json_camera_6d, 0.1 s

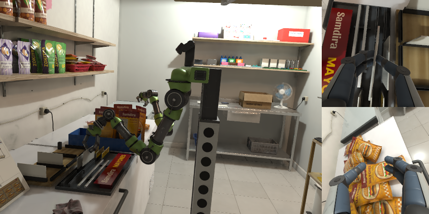R -177 -39 2368, -20 48 85, 86 50 -8, 42, tips 0 -30 146, 12 29 147, -12 29 147. L -415 248 1469, -12 90 -42, -99 -8 11, 0, tips 0 7 144, 12 -8 146, -12 -8 146. Base. Camera 1477, 6 -98 -17
{"right": {"position": [-0.177, -0.039, 2.368], "rotation": [0.465, -0.721, 0.513, 0.863, 0.498, -0.083], "gripper": 0.042, "thumb": [0.000, -0.030, 0.146], "index": [0.012, 0.029, 0.147], "middle": [-0.012, 0.029, 0.147]}, "left": {"position": [-0.415, 0.248, 1.469], "rotation": [-0.065, -0.430, -0.901, -0.991, -0.081, 0.110], "gripper": 0.000, "thumb": [0.000, 0.007, 0.144], "index": [0.012, -0.008, 0.146], "middle": [-0.012, -0.008, 0.146]}, "base": [0.000, 0.000, 0.000]}

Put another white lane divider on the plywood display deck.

{"right": {"position": [-0.177, -0.039, 2.368], "rotation": [0.465, -0.721, 0.513, 0.863, 0.498, -0.083], "gripper": 0.042, "thumb": [0.000, -0.030, 0.146], "index": [0.012, 0.029, 0.147], "middle": [-0.012, 0.029, 0.146]}, "left": {"position": [-0.420, 0.186, 1.465], "rotation": [-0.125, -0.441, -0.889, -0.980, -0.085, 0.180], "gripper": 0.000, "thumb": [0.000, -0.012, 0.133], "index": [0.012, 0.008, 0.139], "middle": [-0.012, 0.008, 0.139]}, "base": [0.000, 0.000, 0.000]}
